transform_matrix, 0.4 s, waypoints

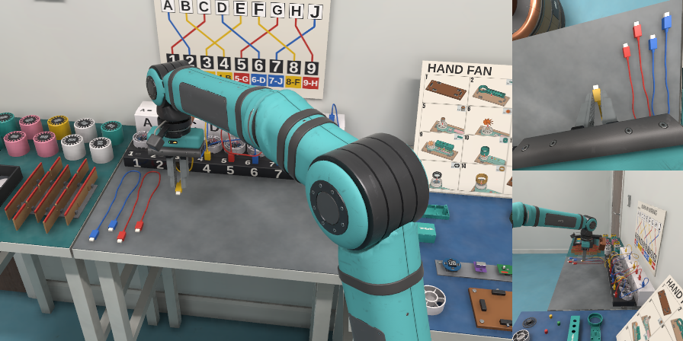R 795 70 883, -11 7 -99, 58 81 -1, 13. Base. Camera -111 387 1607, 70 -39 -59, -49 -87 0
matrix: -0.804 0.584 -0.109 0.795 0.580 0.812 0.070 0.070 0.129 -0.007 -0.992 0.883; gripper: 0.013
base: 0.000 0.000 0.000

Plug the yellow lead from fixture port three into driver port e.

matrix: -0.733 0.596 0.328 0.856 0.538 0.803 -0.257 -0.026 -0.417 -0.011 -0.909 0.942; gripper: 0.000
